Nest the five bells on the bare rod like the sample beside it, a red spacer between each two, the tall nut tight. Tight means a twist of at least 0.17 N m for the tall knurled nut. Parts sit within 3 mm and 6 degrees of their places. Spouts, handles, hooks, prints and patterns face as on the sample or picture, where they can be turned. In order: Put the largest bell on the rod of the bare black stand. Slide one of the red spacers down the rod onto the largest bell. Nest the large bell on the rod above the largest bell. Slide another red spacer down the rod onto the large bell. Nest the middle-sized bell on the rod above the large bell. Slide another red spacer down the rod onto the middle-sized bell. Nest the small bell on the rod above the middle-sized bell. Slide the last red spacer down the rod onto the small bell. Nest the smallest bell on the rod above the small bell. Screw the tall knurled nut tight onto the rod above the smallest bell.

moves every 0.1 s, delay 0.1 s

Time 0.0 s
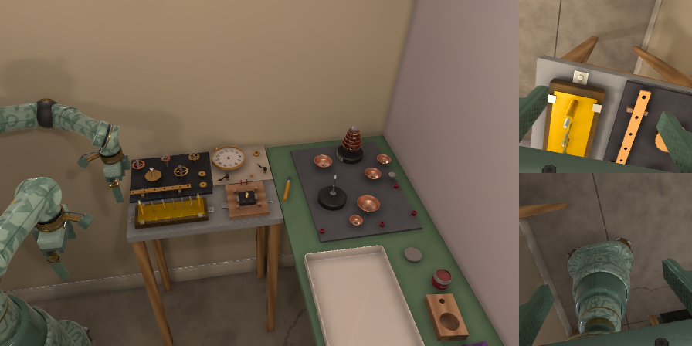C544 R384732412500600500516500401110e373665341 L389766502500600500484500599110e330720543

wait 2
B501500499
B503499499
R500500500 L500500500 B505499498
B507499498
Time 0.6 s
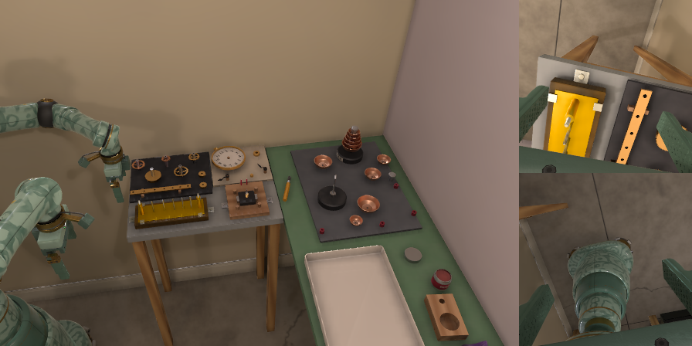C544 R384732412500600500516500401110e374665341 L390766502500600500485500599110e331720543

B508499497
B509498496
B510498495
B512498495
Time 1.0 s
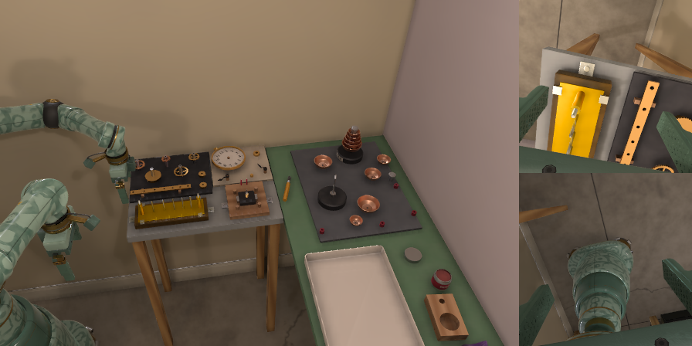C544 R388732410500600500515500401110e377665339 L395766501500600500486500599110e336720542

B514497494
B515497494
B516497493
B517497493
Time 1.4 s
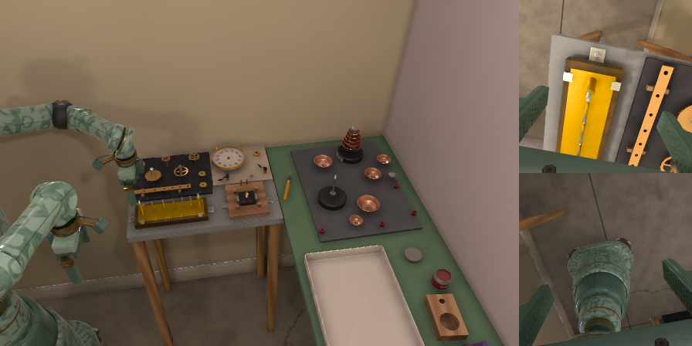C544 R394732408499600500513500401110e381665338 L403766498499600500487500599110e345720541

B519496492
B520496492
B521496491
B522496491
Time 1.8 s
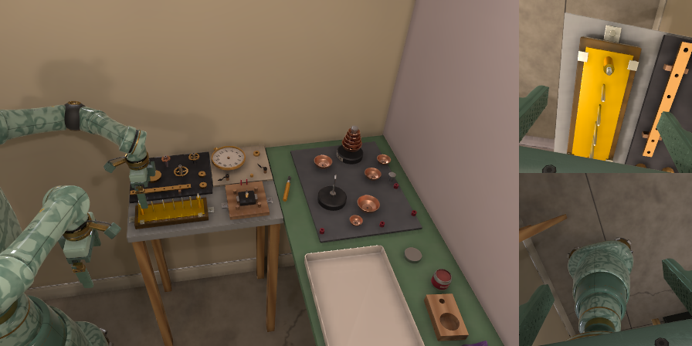C544 R403732405499600500511500401110e388665335 L413766495499600500490500599110e356720539

R499499500 L499499500 B524496491
B524495490
B525495489
B526495489
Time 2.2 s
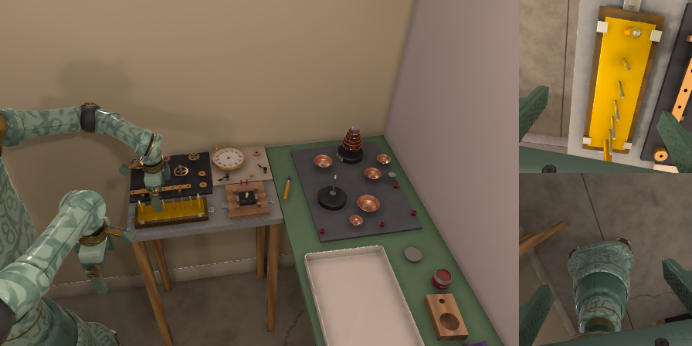C544 R412732401499600500508500400110e395665331 L425766491499600500493500600110e370720537

B527495489
B527495489
B528495489
B528494488
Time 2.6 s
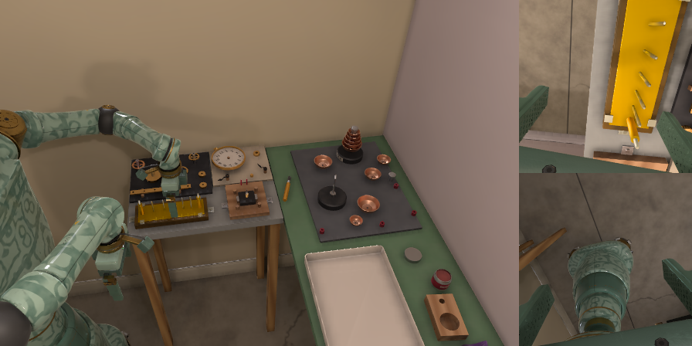C544 R423732397499600500505500400110e404665327 L439766486499600500496500600110e385720533

B529494488
B529494488
B530494488
B530494487
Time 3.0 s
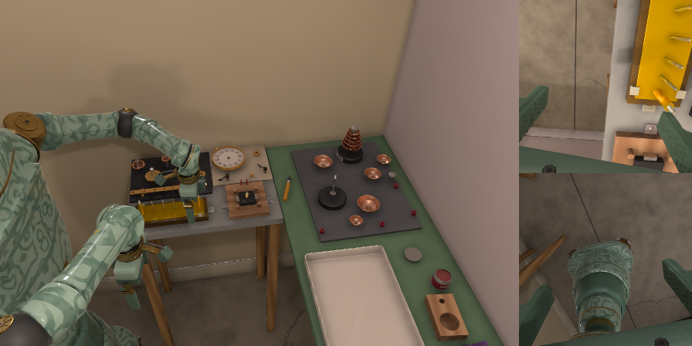C544 R435732391499600500501500400110e413665323 L454766480499600500500500600110e401720529

B530495487
B530495488
B530494488
B530494488
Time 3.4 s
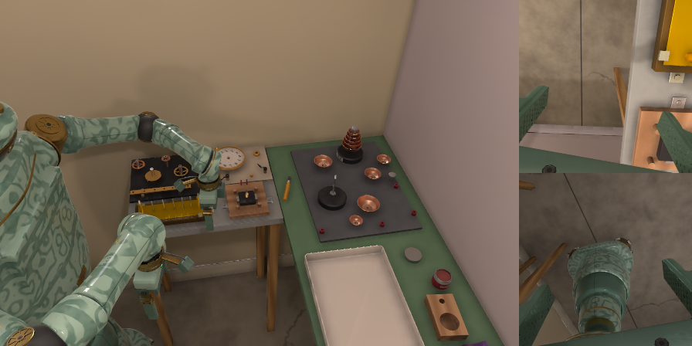C544 R448732385499600500497500400110e422665317 L471766472499600500504500600110e418720524

B529494488
B529494488
B529494488
B528495488
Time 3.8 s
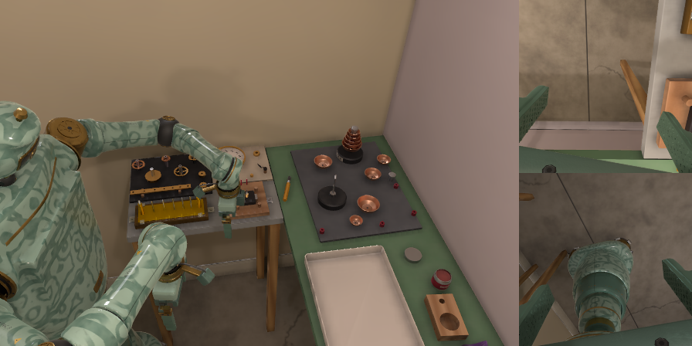C544 R459732378499600500493500400110e431665312 L485766465499600500507500600110e434720519

B528495488
B528495488
B527495489
B526495490
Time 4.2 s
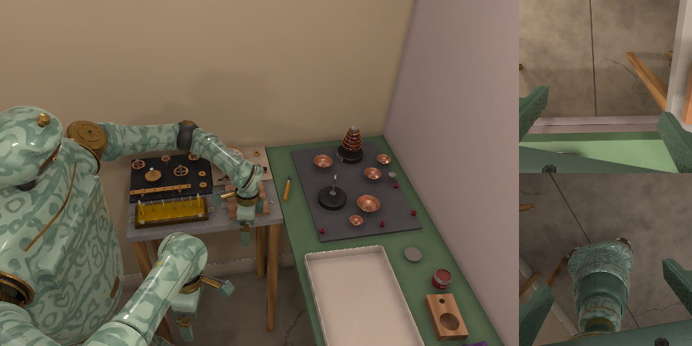C544 R469732372499600500490500401110e439665307 L498766458499600500511500599110e450720513

B525495490
B524495490
B523495490
B522496491
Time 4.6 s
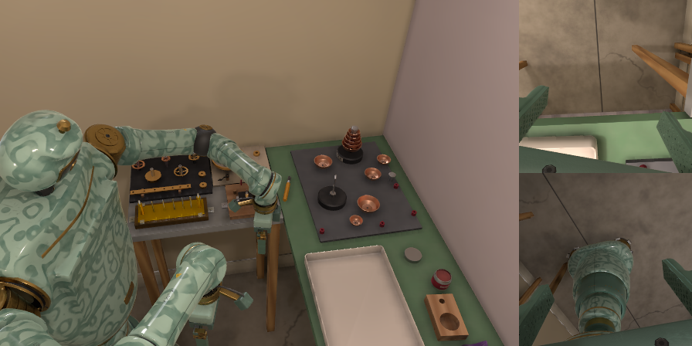C544 R477732367499600500487500401110e446665301 L508766452499600500513500599110e463720508

B521496491
B520496491
B519496492
B518497493
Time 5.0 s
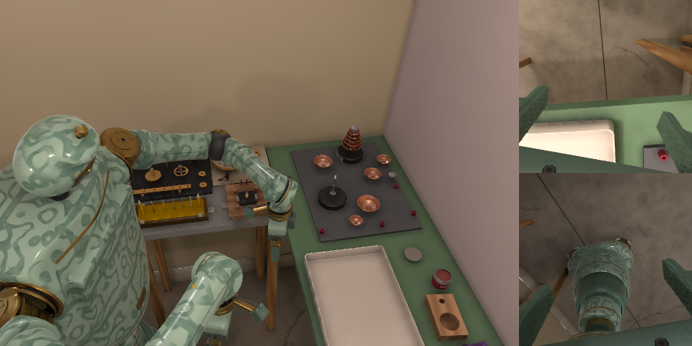C544 R484732361499600500485500401110e452665297 L517766446499600500516500599110e473720503

B516497494
B515497494
B514497494
B512498495
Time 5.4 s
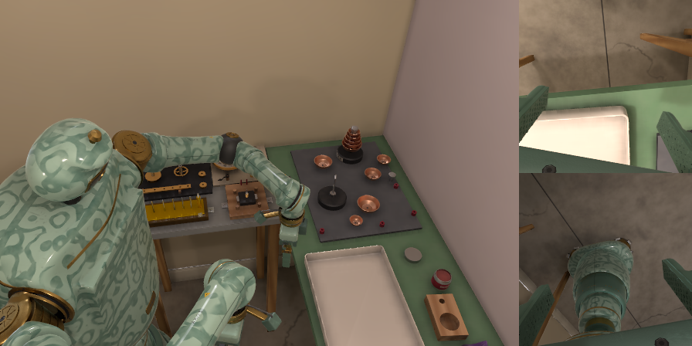C544 R489732358499600500483500401110e456665294 L524766441499600500518500598110e481720499

B510498495
B509498496
B508498497
B507499498
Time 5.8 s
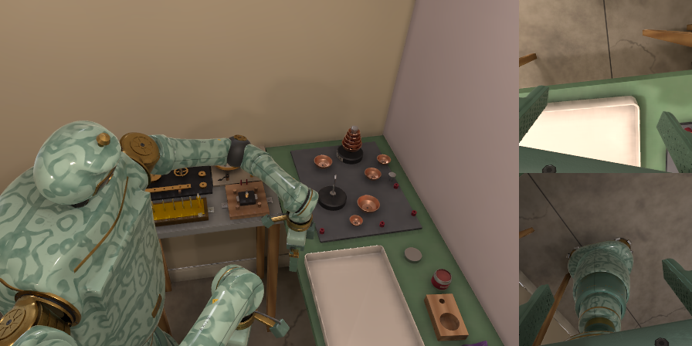C544 R493732355499600500482500402110e458665292 L528766438499600500519500598110e486720496

B505499498
B503500498
hold
B501500500
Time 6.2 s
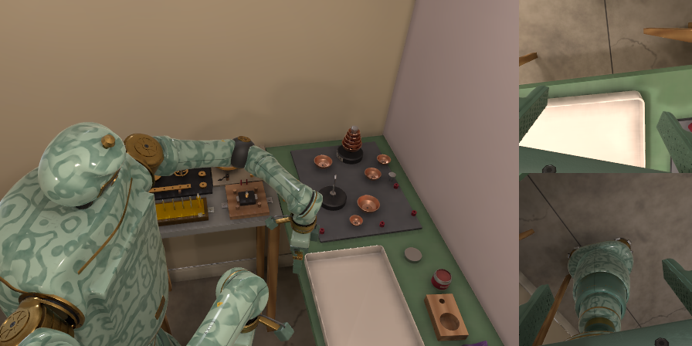C544 R494732354499600500481500402110e459665291 L530766437499600500519500598110e488720496

B503501500
B505503500
B508505500
B510507500
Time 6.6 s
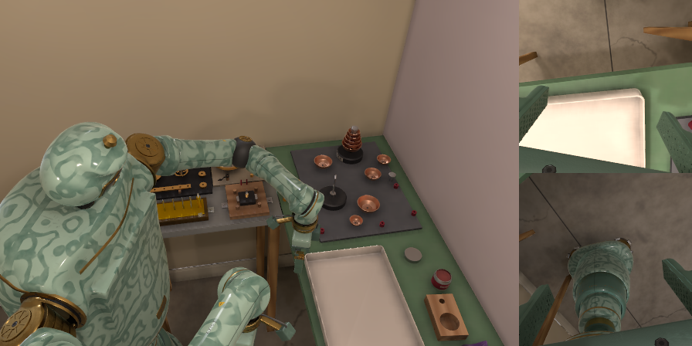C544 R496732355500600500481500402110e461665292 L532766438499600500519500598110e490720496

B513509500
B515510500
B518511500
B520512500
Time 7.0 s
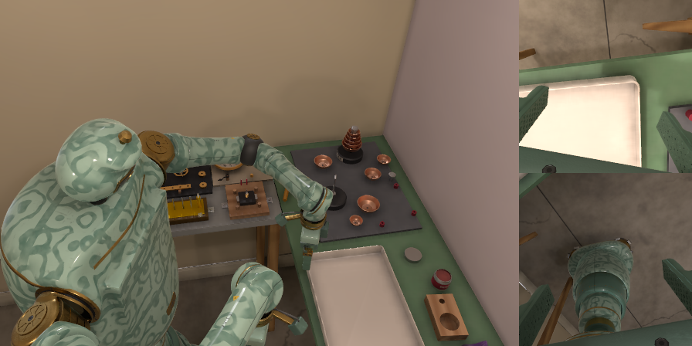C544 R504732358500600500481500402110e468665294 L540766441499600500519500598110e497720499

B521514500
B522515500
B524516500
B526516500
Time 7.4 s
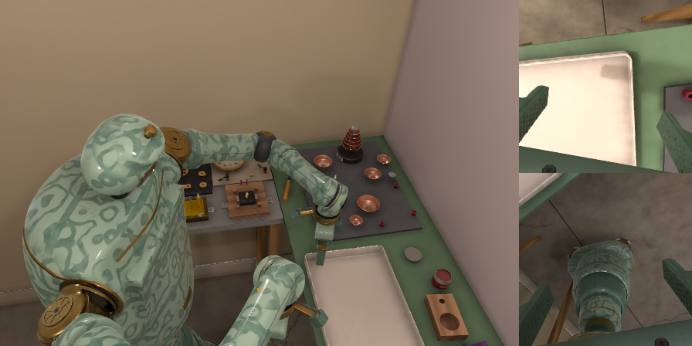C544 R515732363500600500481500402110e479665299 L551766446499600500519500598110e508720503

B527517500
B528518500
B528518500
B528518500
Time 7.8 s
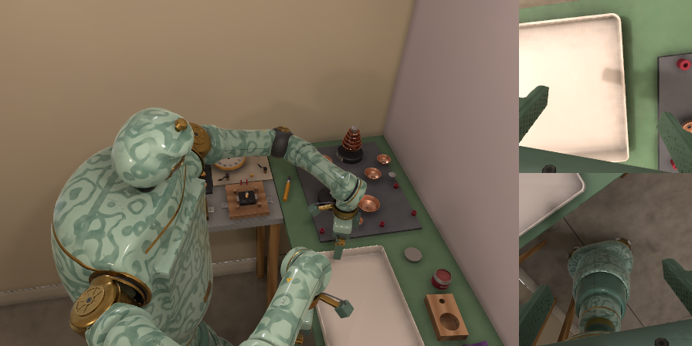C544 R526732367499600500481500402110e492665304 L563766450499600500519500598110e521720509

B528518500
B529518500
B528518500
B527517500
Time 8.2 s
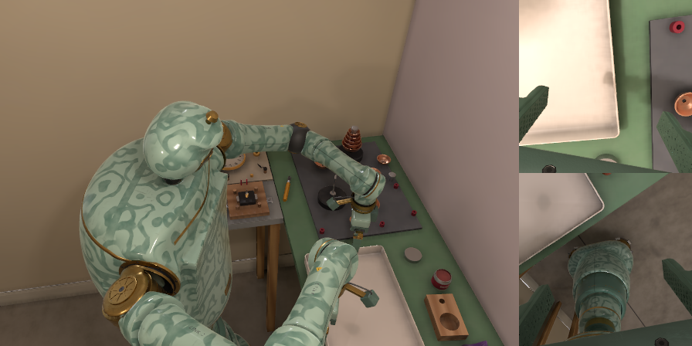C544 R541732373499600500481500402110e505665309 L577766456499600500519500598110e534720514

B526517499
B525516499
B524515500
B523514500
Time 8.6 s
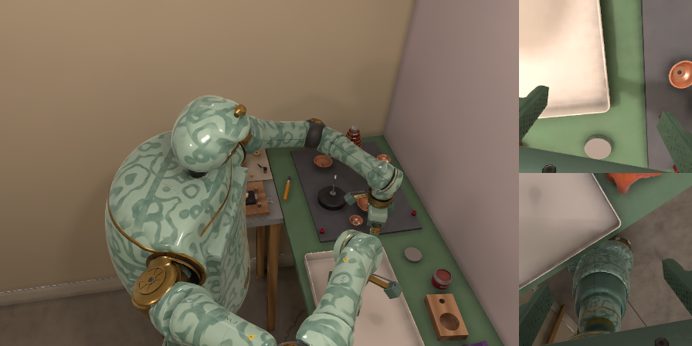C544 R551732377499600500481500402110e517665314 L588766460499600500519500598110e546720518

B521513500
B518512500
B516511500
B514509500
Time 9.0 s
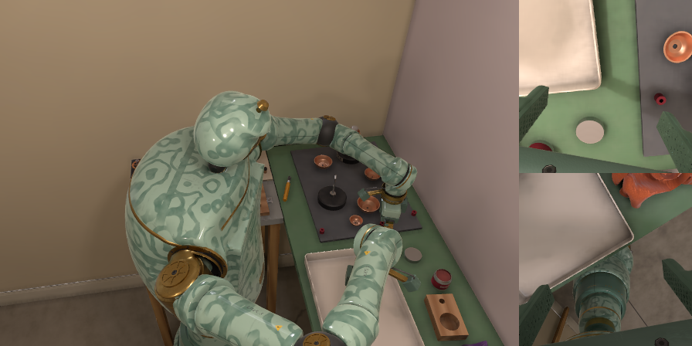C544 R561732381499600500481500402110e525665317 L597766464499600500519500598110e555720522

B511507500
B509506500
B507504500
B504502500
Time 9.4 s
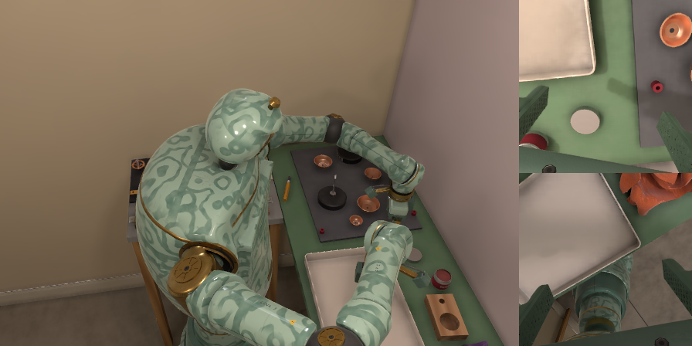C544 R565732382499600500481500402110e530665319 L601766465499600500519500598110e559720524

hold
hold
hold
hold
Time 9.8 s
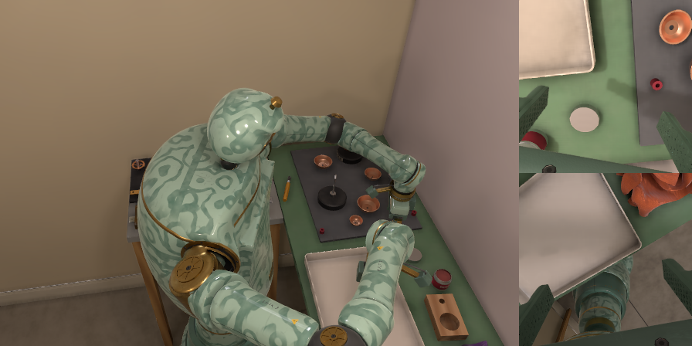C544 R565732382499600500481500402110e530665319 L601766465499600500519500598110e559720524

hold
L498497510
L495496522500499499500
L493502537500497499500
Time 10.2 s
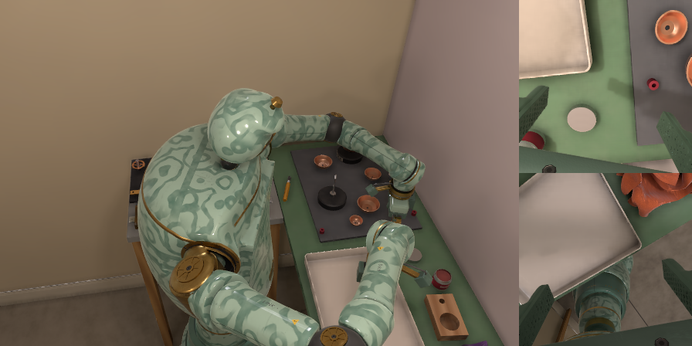C544 R565732382499600500481500402110e530665319 L601765469500600500519500598110e557719527

L491510546500497500480
L490515549500497500500
L491518548500497500500
L491520547500497500500
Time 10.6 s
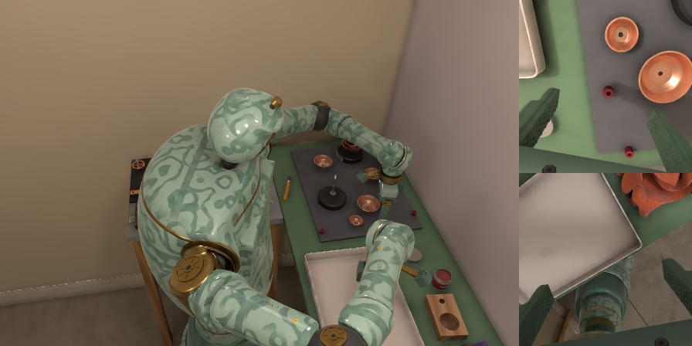C544 R565732382499600500481500402110e530665319 L597771489500600499514500599090e546718541

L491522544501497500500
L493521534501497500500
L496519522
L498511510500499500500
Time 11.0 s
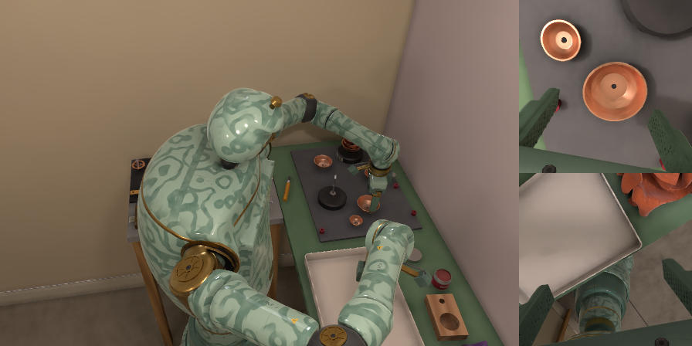C544 R565732382499600500481500402110e530665319 L595781504500600500510500599090e538717548

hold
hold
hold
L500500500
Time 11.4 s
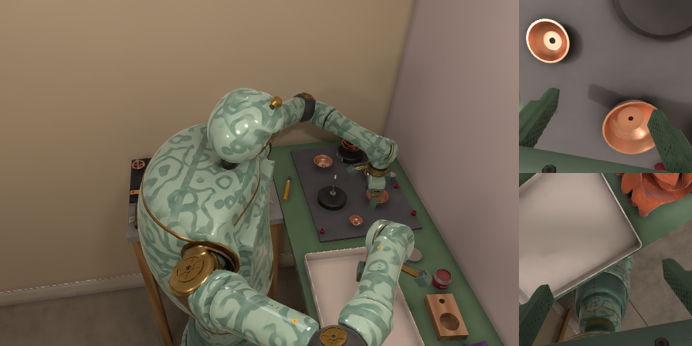C544 R565732382499600500481500402110e530665319 L595781504500600500510500599090e537717548

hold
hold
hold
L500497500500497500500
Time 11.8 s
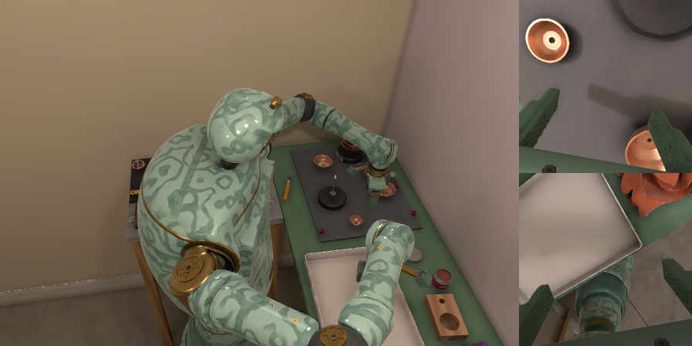C544 R565732382499600500481500402110e530665319 L595781505500600500510500599090e537717548

L502487502500484500500
L505478506500470500500
L514479517500463500500
L524487527500461500500
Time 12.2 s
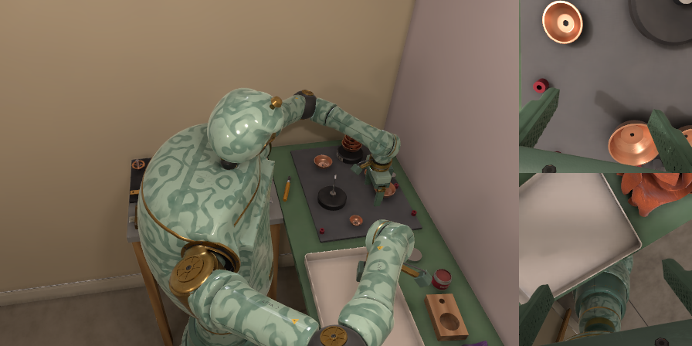C544 R565732382500600500481500402110e530665319 L600774509500600500467500594090e538714548

L530501534499461500500
L531513534500462500500
L524519527500462499500
L514520516500464499500
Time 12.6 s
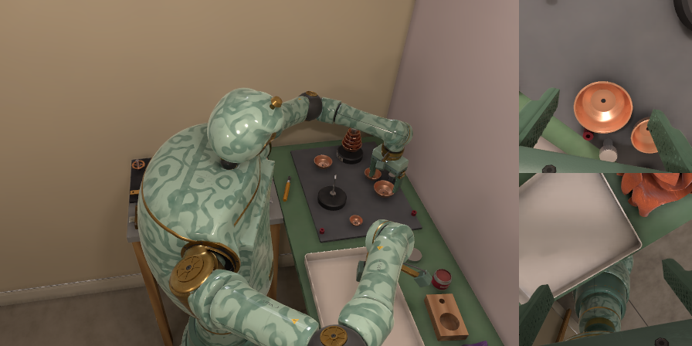C544 R565732382499600500481500402110e530665319 L610778521499600499426500567090e542716545

L506513507500477499500
hold
hold
L499500500
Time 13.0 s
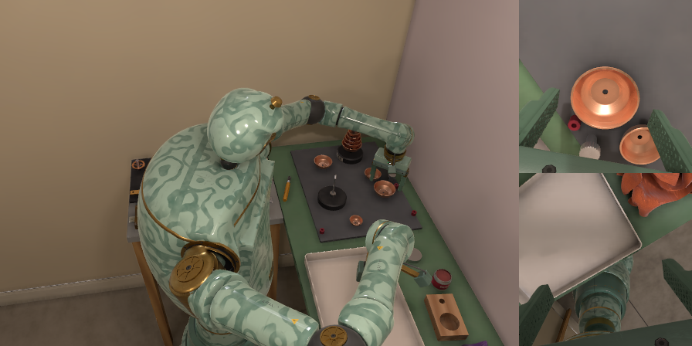C544 R565732382499600500481500402110e530665319 L612781522500600499414500551090e543717544

hold
hold
L500508501
L501516502
L501517501
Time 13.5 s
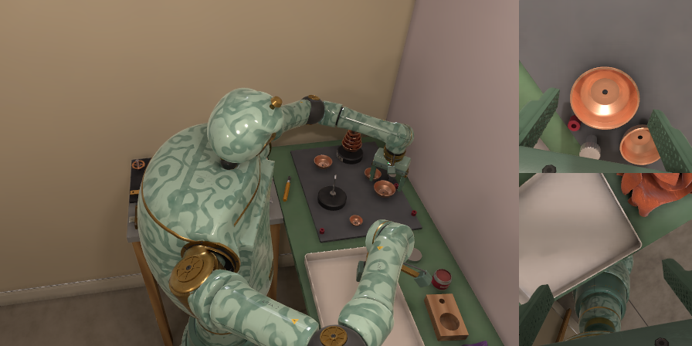C544 R565732382499600500481500402110e530665319 L612784523500600500414500551090e543718543

L500512500
L499507500
hold
hold
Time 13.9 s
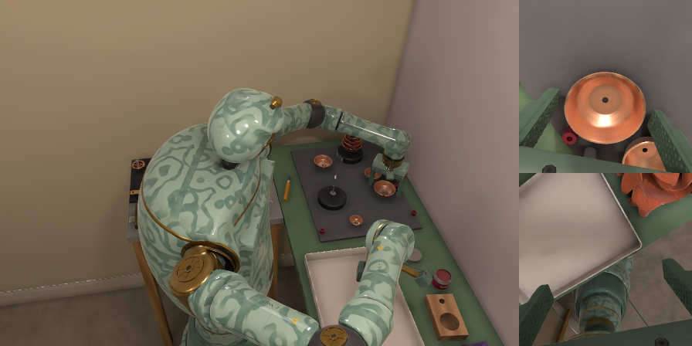C544 R565732382499600500481500402110e530665319 L612789523500600499414500551090e543720542

L500499499500500500479
hold
L500499500
hold
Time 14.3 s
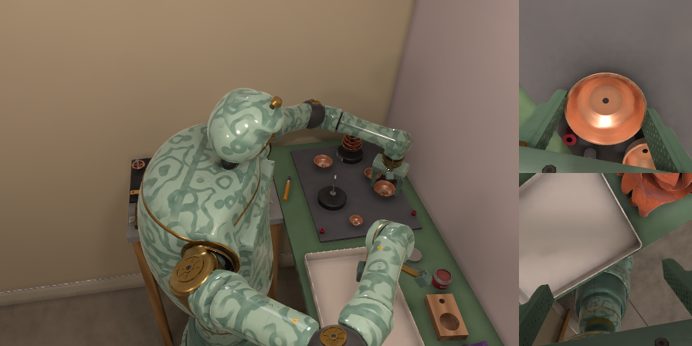C544 R565732382499600500481500402110e530665319 L612789523500600500414500551075e544720542

L499497500500501500500
L497485499500507500500
L493471498500513500500
L484458497500517500500
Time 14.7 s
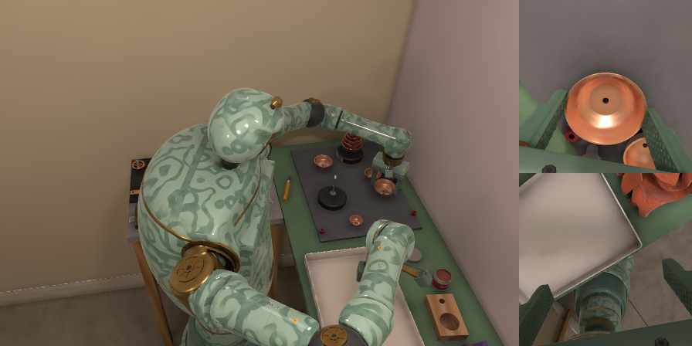C544 R565732382499600500481500402110e530665319 L610781522500600500421500562075e542717544

L477451496500518500500
L472448495500518500500
L470449494500518501500
L468450494500518501500
